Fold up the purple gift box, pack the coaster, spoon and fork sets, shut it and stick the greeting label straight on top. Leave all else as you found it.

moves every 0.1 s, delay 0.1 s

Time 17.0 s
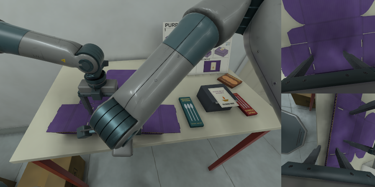C545 R492612307500591541501459591063e554509319 L465617333500600500600500499123e384527327 E510545

R501499499500500500469 L501500499500500500464
hold
hold
L499498500
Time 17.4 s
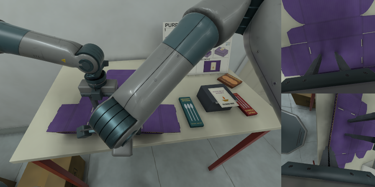C545 R492612307500591540501460591003e554509319 L465617333500600499600500499056e384527327 E510545

L493493506500501496500
L485487514500502491500
L474478525500503485500
L464471534499504480500e437521445
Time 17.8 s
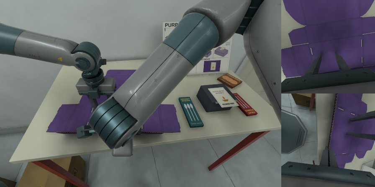C545 R492612307500591541501459591003e554509319 L463615335504600499600496498056e379528323 E510545

L458466539499504477500
L457465541499505475500
L459470538497504473500
R501498499 L462477532494503470500
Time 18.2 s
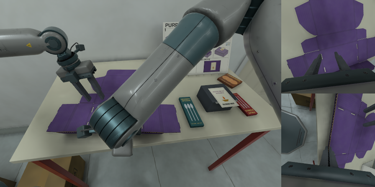C545 R492612307501591541501459591003e555509319 L449604349532595496594468493056e357538302 E510545

R501493500499500501500 L465486526490502467500
R501485500496500503500 L468492521487501465500
R502474501493500505500e535489496 L470496518485500463500
R503465502491499506500 L471496518484500462500
